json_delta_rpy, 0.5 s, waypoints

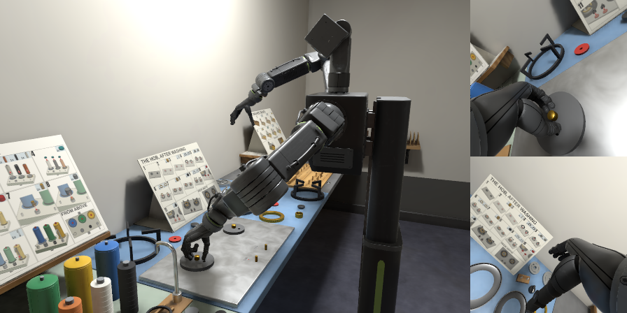R 479 -306 368, 0 0 -100, 100 0 0, 81, tips 13 -10 103, 18 89 104, 3 89 105, -11 90 102, -24 88 86. L 409 288 35, 0 0 -100, -98 -21 0, 26, tips 12 -19 105, 20 -57 106, 5 -57 106, -8 -34 55, -18 -33 49. Base. Camera -53 1158 555, 35 -91 -21, -93 -36 0

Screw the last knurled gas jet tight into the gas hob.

{"right": {"position": {"x": -0.1, "y": 0.2, "z": 0.1}}, "left": {"position": {"x": -0.9, "y": 0.1, "z": -2.8}, "rotation": {"roll": 0.5, "pitch": 0.4, "yaw": -21.5}, "grip": 0.08, "thumb": {"thumb_x": 0.3, "thumb_y": -7.9, "thumb_z": -0.6}, "index": {"index_x": 0.2, "index_y": 13.3, "index_z": -0.6}, "middle": {"middle_x": 0.0, "middle_y": 10.0, "middle_z": -0.2}, "ring": {"ring_x": 0.0, "ring_y": -0.1, "ring_z": 0.5}, "little": {"little_x": 0.0, "little_y": 0.0, "little_z": 0.6}}}
